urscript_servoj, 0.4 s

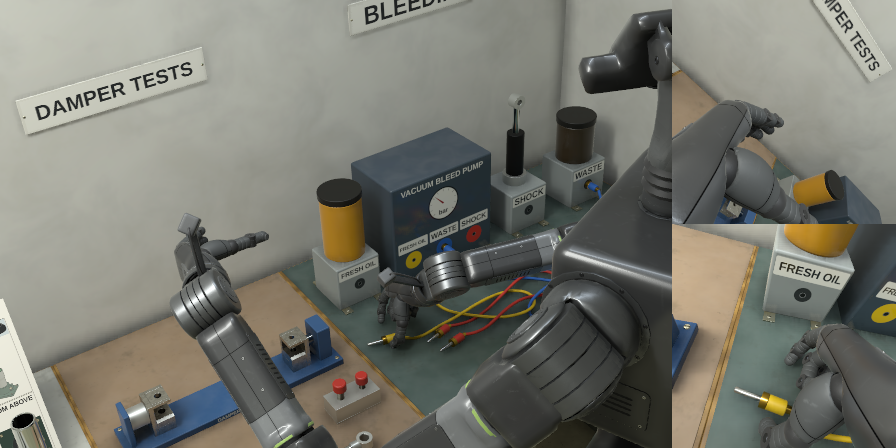R joints 34 30 -59 88 6 -65 101, 529 -157 15, 20 30 -93, 80 -60 -2, 42, tips 16 7 121, 15 86 122, 6 44 74, -10 40 66, -22 39 60. L joints 38 25 -9 94 68 -61 66, 589 142 386, 14 -97 -17, -96 -18 21, 96, tips 15 12 123, 21 -106 124, 4 -106 125, -13 -107 122, -28 -104 102. Torso joints 396. Base. Camera -274 889 1124, 55 -63 -54, -79 -61 -8
servoj([0.5859, 0.5212, -1.0298, 1.5306, 0.1073, -1.1307, 1.7654]) # right
rq_move(143) # right
set_thumb([0.016, 0.007, 0.121]) # right
set_index([0.015, 0.086, 0.122]) # right
set_middle([0.006, 0.044, 0.074]) # right
set_ring([-0.010, 0.040, 0.066]) # right
set_little([-0.022, 0.039, 0.060]) # right
servoj([0.6695, 0.4351, -0.1537, 1.6490, 1.1816, -1.0647, 1.1434]) # left
rq_move(0) # left
set_thumb([0.015, 0.012, 0.123]) # left
set_index([0.021, -0.106, 0.124]) # left
set_middle([0.004, -0.106, 0.125]) # left
set_ring([-0.013, -0.107, 0.122]) # left
set_little([-0.028, -0.104, 0.102]) # left
set_torso([0.396])
set_base([0.000, 0.000, 0.0000])

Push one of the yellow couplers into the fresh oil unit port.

servoj([0.5602, 0.5560, -1.0570, 1.5766, 0.0668, -1.0615, 1.7318]) # right
rq_move(207) # right
set_thumb([0.017, 0.025, 0.106]) # right
set_index([0.016, 0.069, 0.108]) # right
set_middle([0.006, 0.043, 0.075]) # right
set_little([-0.021, 0.039, 0.060]) # right
set_base([0.000, 0.000, 0.0002])
